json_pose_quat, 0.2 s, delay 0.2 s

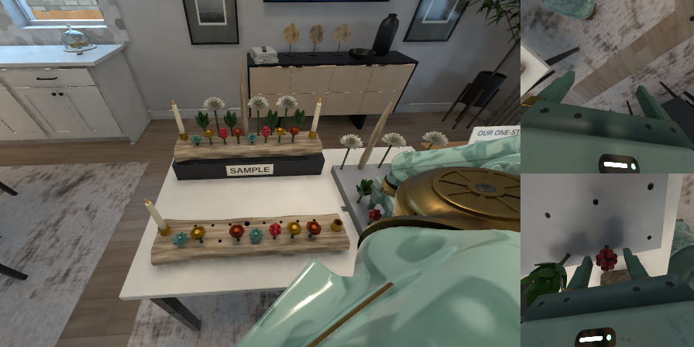R 122 -581 58, 0 0 -100, -77 64 0, 56. L 326 424 309, 0 0 -100, 0 100 0, 110. Base. Head -43 44. Camera 106 -56 605, 52 -49 -70, -68 -73 0
{"right": {"position": [0.122, -0.581, 0.058], "rotation": [0.000, -0.424, 0.905, 0.002], "gripper": 0.056}, "left": {"position": [0.326, 0.424, 0.309], "rotation": [0.001, 0.000, -1.000, 0.001], "gripper": 0.110}, "base": [0.000, 0.000, 0.000], "head": [-0.753, 0.773]}

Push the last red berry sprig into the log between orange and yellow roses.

{"right": {"rotation": [0.000, -0.421, 0.907, 0.001], "gripper": 0.025}, "head": [-0.752, 0.773]}
